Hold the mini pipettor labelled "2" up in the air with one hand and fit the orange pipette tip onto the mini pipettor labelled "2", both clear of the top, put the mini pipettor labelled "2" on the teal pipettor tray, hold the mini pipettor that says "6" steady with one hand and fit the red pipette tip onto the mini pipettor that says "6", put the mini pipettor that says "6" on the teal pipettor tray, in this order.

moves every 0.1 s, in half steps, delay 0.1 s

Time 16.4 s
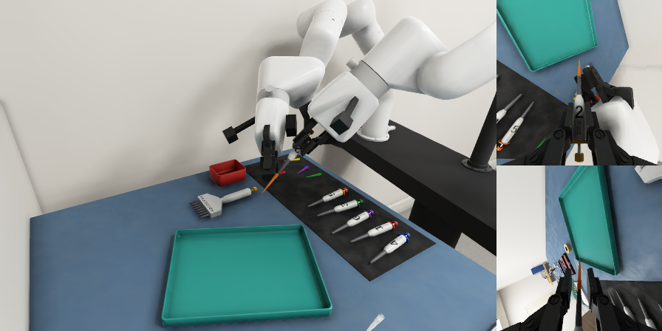C529 R510583394493556417521582553022e576521519 L528571399436577499425438521015e662495392

R475494573513498514500 L494512483490510501500
R496504578520496525500 L490522469483516502500
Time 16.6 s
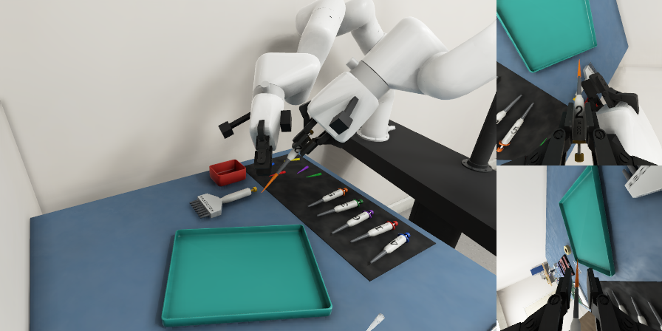C529 R507582401490558419518581556022e577518522 L527572398436577498426438525015e661495392

R512516569525496530500 L485526462479520504500
R528528561529496534500 L481532455472524505500
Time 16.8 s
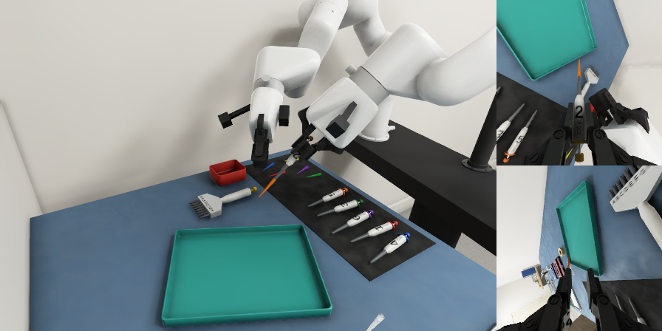C529 R508583407486563423510578562022e580514525 L526574394435576497428439534015e659496390

R530528558529496534500 L478536449469526506500
R531526556530496537500 L477538446467530507500
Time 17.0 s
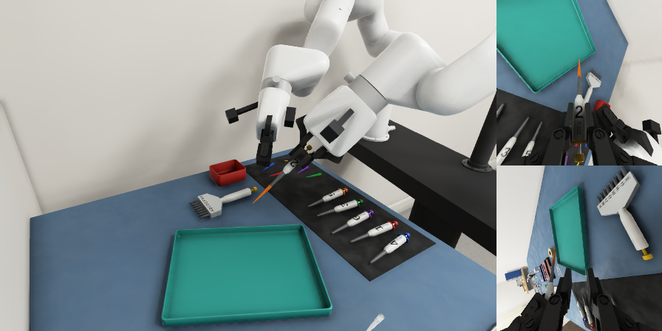C529 R510586413479567429500573569022e584509525 L524578390434575495432442545015e656497389

R532528554530496537500 L479536447467530507500
R530528553530496537500 L479536447467530507500
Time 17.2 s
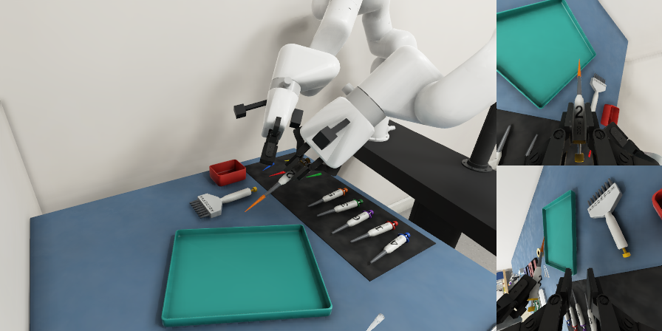C529 R513588418472571435491565575022e589506525 L522581385431573494439447558015e653499387

R530526553529496534500 L481536448467530507500
R529526555529498534500 L479538447465530506500
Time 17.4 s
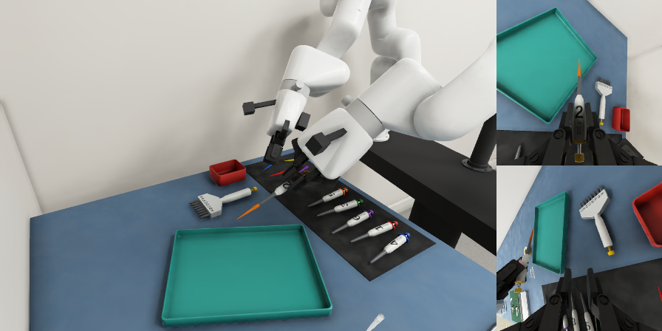C529 R516591423465573441483557580022e595504524 L520584380430571493446453569015e650501386

R530524553529498534500 L479536447467530507500
R530524553528496536500 L478534449468530505500
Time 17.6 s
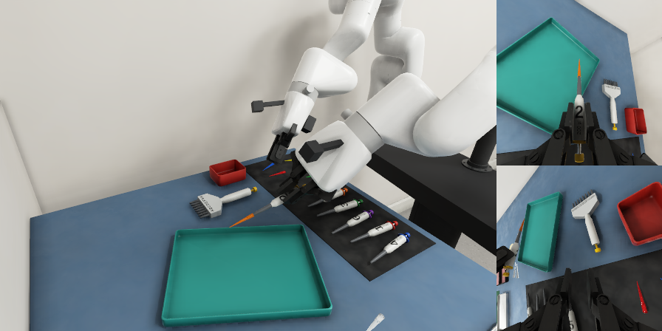C529 R519593428458574447477547585022e601502521 L518588375428568492454460579015e646503385

R529524555528496536500 L479536447468530505500
R529524555528496536500 L479534447467528507500
